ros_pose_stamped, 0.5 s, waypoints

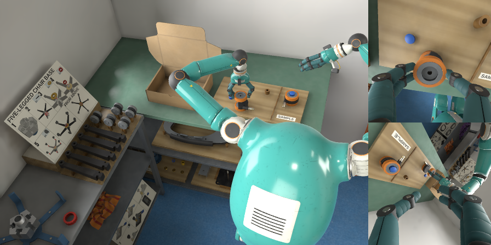R 473 82 293, -22 76 -61, -70 31 64, 36, tips 0 -27 146, 12 26 146, -12 26 147. L 393 356 104, 0 -1 -100, 28 -96 1, 56, tips 0 38 145, 12 -35 146, -12 -36 147. Base. Camera -856 -173 1431, 55 39 -74, 46 -88 -12
right_pose: {position: {x: 0.4725, y: 0.0818, z: 0.2928}, orientation: {x: -0.395, y: 0.805, z: 0.436, w: 0.079}}
right_gripper: {position: 0.0365}
right_thumb: {thumb_x: 0.0000, thumb_y: -0.0272, thumb_z: 0.1456}
right_index: {index_x: 0.0115, index_y: 0.0265, index_z: 0.1465}
right_middle: {middle_x: -0.0115, middle_y: 0.0264, middle_z: 0.1466}
left_pose: {position: {x: 0.3928, y: 0.3565, z: 0.1039}, orientation: {x: 0.990, y: 0.139, z: 0.000, w: 0.003}}
left_gripper: {position: 0.0564}
left_thumb: {thumb_x: 0.0000, thumb_y: 0.0382, thumb_z: 0.1452}
left_index: {index_x: 0.0115, index_y: -0.0350, index_z: 0.1464}
left_middle: {middle_x: -0.0115, middle_y: -0.0356, middle_z: 0.1466}
base: {forward: 0.0000, left: 0.0000, turn_left: 0.000}

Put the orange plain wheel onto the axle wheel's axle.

right_pose: {position: {x: 0.4724, y: 0.0818, z: 0.2928}, orientation: {x: -0.395, y: 0.805, z: 0.436, w: 0.080}}
right_gripper: {position: 0.0367}
right_thumb: {thumb_x: 0.0000, thumb_y: -0.0273, thumb_z: 0.1456}
right_index: {index_x: 0.0115, index_y: 0.0263, index_z: 0.1465}
right_middle: {middle_x: -0.0115, middle_y: 0.0268, middle_z: 0.1465}
left_pose: {position: {x: 0.3932, y: 0.3556, z: 0.0940}, orientation: {x: 0.990, y: 0.139, z: -0.001, w: 0.003}}
left_gripper: {position: 0.0419}
left_thumb: {thumb_x: 0.0000, thumb_y: 0.0226, thumb_z: 0.1423}
left_index: {index_x: 0.0115, index_y: -0.0232, index_z: 0.1445}
left_middle: {middle_x: -0.0115, middle_y: -0.0226, middle_z: 0.1446}
base: {forward: 0.0000, left: 0.0000, turn_left: 0.001}
